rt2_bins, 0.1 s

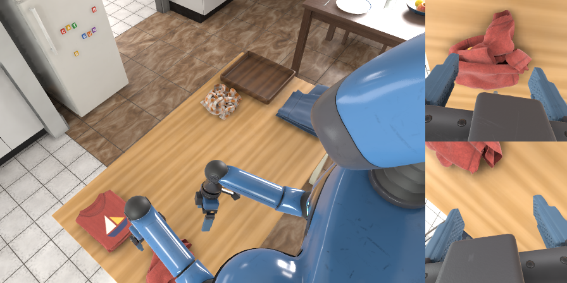R 413 -1 164, -1 35 -94, 76 -61 -23, 93. L 503 169 165, 0 0 -100, -6 -100 0, 94. Base. Camera 78 300 1213, 40 -44 -80, -76 -65 -2

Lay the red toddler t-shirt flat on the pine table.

0 130 131 125 133 123 139 3 132 127 125 128 128 128 0 128 128 128
